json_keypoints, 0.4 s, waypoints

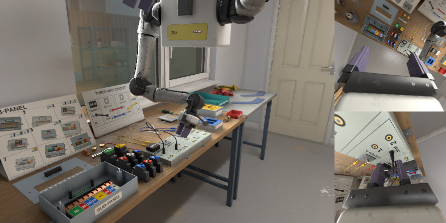R 160 26 903, 42 -21 -88, 44 90 0, 32. L 467 40 1447, 12 -43 -89, -96 -26 0, 94. Base. Camera 1057 553 1336, -79 -54 -29, -56 83 0
{"right": {"points": [110.1, 50.8, 1009.0, 148.8, 2.9, 902.8, 171.8, 49.3, 902.9]}, "left": {"points": [453.5, 92.1, 1554.0, 412.4, 24.8, 1447.0, 522.3, 55.0, 1446.6]}, "base": [0.0, 0.0, 0.000]}

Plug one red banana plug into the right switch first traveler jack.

{"right": {"points": [139.7, -12.1, 1074.6, 140.7, -46.2, 956.7, 173.8, -6.4, 956.8]}, "left": {"points": [453.7, 91.9, 1553.7, 412.6, 24.6, 1446.8, 522.5, 54.9, 1446.3]}, "base": [-0.1, 0.0, 0.000]}
